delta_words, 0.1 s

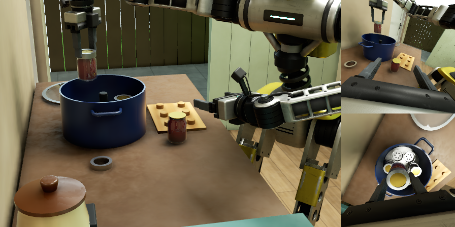R -251 379 1409, 1 100 0, 48 0 88, 58. L 111 446 1177, -52 17 84, 85 0 53, 88. Base. Camera 637, 0 38 92, 100 0 0

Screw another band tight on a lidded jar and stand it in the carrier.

R left 21 down 8 away 15 tipaway 0 close 6 L right 1 B500500500
